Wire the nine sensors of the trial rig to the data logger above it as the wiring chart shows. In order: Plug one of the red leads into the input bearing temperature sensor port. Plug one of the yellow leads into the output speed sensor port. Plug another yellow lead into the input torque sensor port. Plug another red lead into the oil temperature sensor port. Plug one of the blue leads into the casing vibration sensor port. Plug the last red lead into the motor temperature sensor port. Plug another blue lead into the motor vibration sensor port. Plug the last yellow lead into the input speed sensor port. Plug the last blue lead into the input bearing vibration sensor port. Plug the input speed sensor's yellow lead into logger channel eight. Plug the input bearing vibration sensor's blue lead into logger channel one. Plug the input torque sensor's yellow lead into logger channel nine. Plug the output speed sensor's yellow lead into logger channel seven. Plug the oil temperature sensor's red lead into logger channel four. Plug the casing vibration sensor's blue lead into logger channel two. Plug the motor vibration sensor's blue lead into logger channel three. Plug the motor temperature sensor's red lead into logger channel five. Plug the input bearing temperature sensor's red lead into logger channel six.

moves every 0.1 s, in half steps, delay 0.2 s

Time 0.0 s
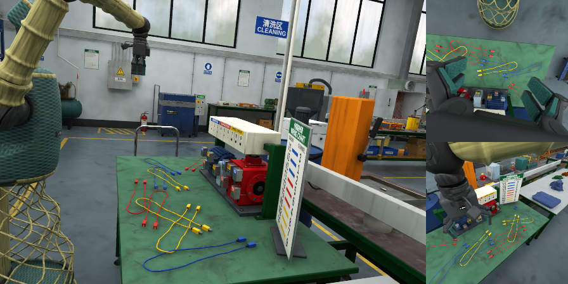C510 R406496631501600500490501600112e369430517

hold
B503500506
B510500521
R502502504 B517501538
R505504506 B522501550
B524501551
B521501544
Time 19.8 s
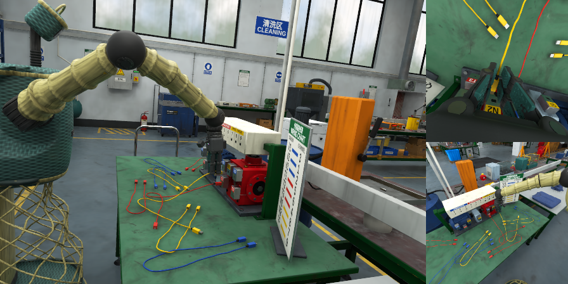C510 R509590571510599503470500595013e429480490

R507498510
R505498511
R505498511
R507498510499498498500
R507498510
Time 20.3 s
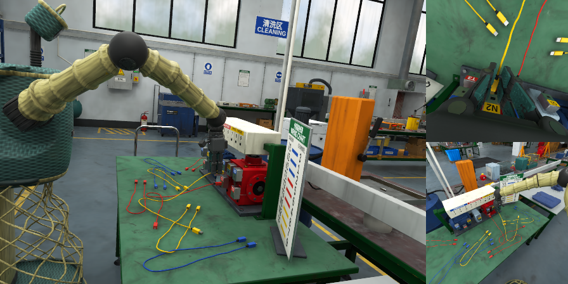C510 R510590573510599503470500595013e431480492

R507500510500500500500
R507500510
R508500507
R509498505
R509498505
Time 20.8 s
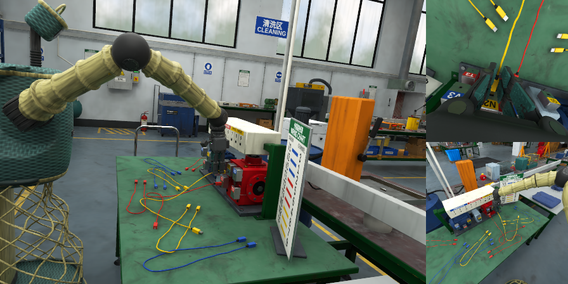C510 R512590575510599503469500595013e432481495

R509498505
R513498505
R513500505
R513500505
R515500504
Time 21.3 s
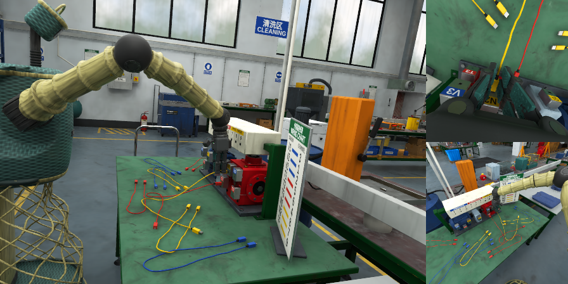C510 R515589576509600503469500595013e433482497

R515500504
hold
R508500503
hold
hold
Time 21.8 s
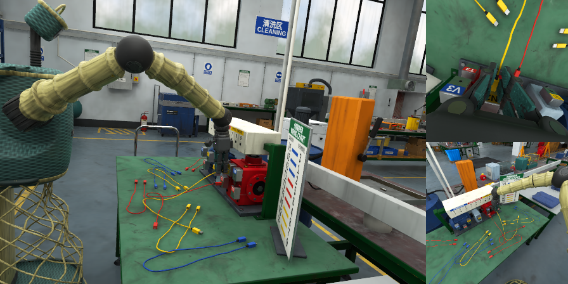C510 R516589576509600503469500595013e434482498

R503500501e501504493
R497500499
R496500497500498500500
hold
hold
R496500500498500501523
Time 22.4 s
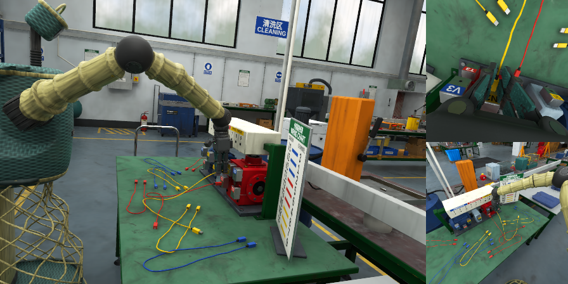C510 R516590576510599503469500595013e434482497

hold
hold
hold
R498496501
R493488499
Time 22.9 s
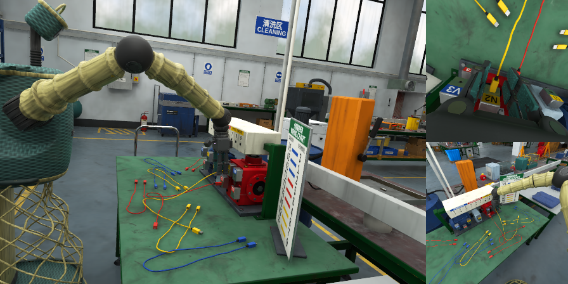C510 R515590576509600502469501595036e434482497

R480478492500496500500
R461468475500484500500
R445474456500470500500e461496425
R441502433502452499500
R444536421501436502500
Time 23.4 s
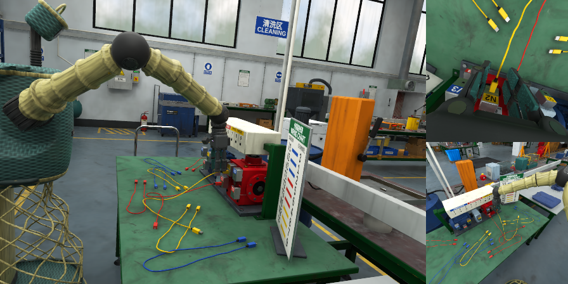C510 R508584571509600503458501591036e428480488

R450562420501428502500
R456578432500424500500e478568417
R466592450500426500500e493574441
R480600468500434500500e507566468
R490598485500448500500e518554491
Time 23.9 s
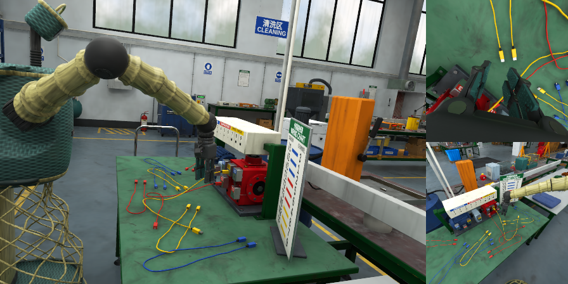C510 R496599553506599509414500552036e421495464

R496582495500464500500e519540502
R497554499500480500500e517528507
R497530499
hold
hold
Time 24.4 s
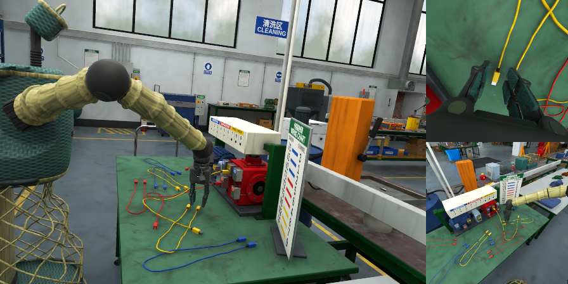C510 R494620550501599510402500517036e425504464

hold
hold
R499514503500498500500
R497528504
R497532504500498500500
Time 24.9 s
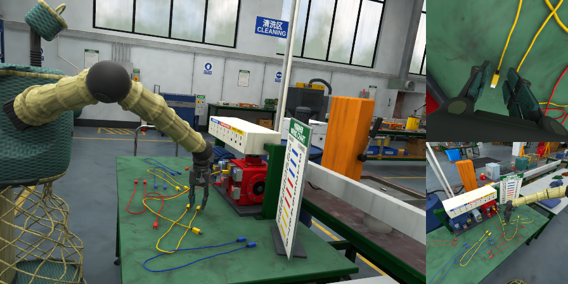C510 R494621550502599510402500518036e426505464

R499524503
R498510501
R498502501
hold
R499498503500500500464
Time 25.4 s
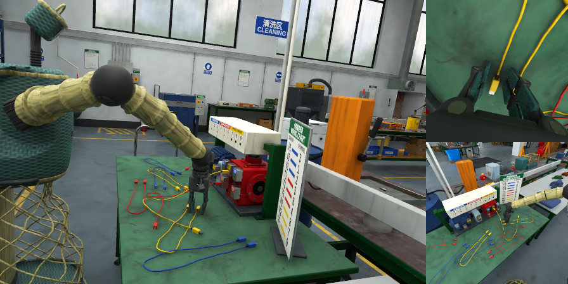C510 R494627550502599510401500516036e427506466

hold
R500500500
R500500500
hold
hold
